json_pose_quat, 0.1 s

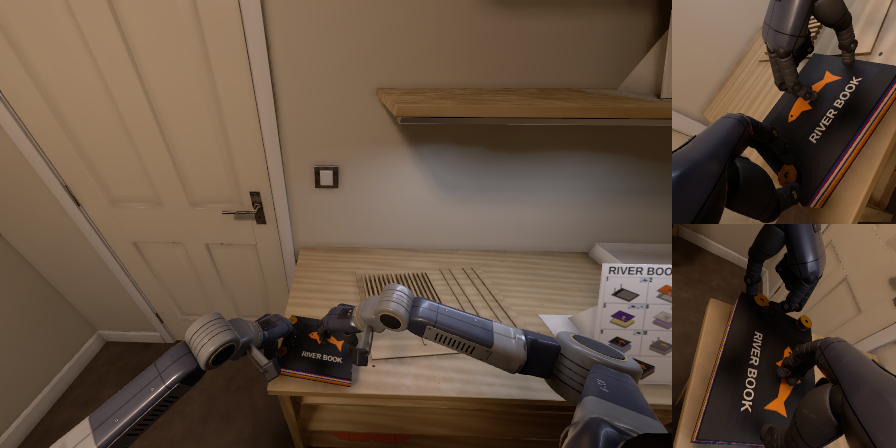R 442 -50 66, 1 0 -100, 56 83 1, 51, tips 15 14 124, 24 80 125, 6 80 125, -10 40 66, -22 39 59. L 435 91 70, 0 1 -100, -78 63 0, 17, tips 16 -32 124, 24 -63 124, 6 -64 124, -10 -41 58, -21 -40 52. Base. Camera 118 -9 665, 82 -9 -57, -11 -99 0
{"right": {"position": [0.442, -0.050, 0.066], "rotation": [0.002, 0.291, 0.957, 0.003], "gripper": 0.051, "thumb": [0.015, 0.014, 0.124], "index": [0.024, 0.080, 0.125], "middle": [0.006, 0.080, 0.125], "ring": [-0.010, 0.040, 0.066], "little": [-0.022, 0.039, 0.059]}, "left": {"position": [0.435, 0.091, 0.070], "rotation": [0.001, -0.432, 0.902, 0.003], "gripper": 0.017, "thumb": [0.016, -0.032, 0.124], "index": [0.024, -0.063, 0.124], "middle": [0.006, -0.064, 0.124], "ring": [-0.010, -0.041, 0.058], "little": [-0.021, -0.040, 0.052]}, "base": [0.000, 0.000, 0.000]}

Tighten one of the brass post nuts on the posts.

{"right": {"position": [0.441, -0.051, 0.058], "rotation": [-0.001, 0.290, 0.957, -0.001], "gripper": 0.048, "thumb": [0.015, 0.016, 0.125], "index": [0.023, 0.080, 0.125], "middle": [0.007, 0.080, 0.126], "little": [-0.021, 0.039, 0.059]}, "left": {"position": [0.437, 0.091, 0.068], "rotation": [0.001, -0.231, 0.973, 0.002], "gripper": 0.002, "thumb": [0.017, -0.047, 0.119], "index": [0.023, -0.058, 0.123], "middle": [0.006, -0.058, 0.122], "ring": [-0.010, -0.042, 0.056], "little": [-0.021, -0.041, 0.051]}}
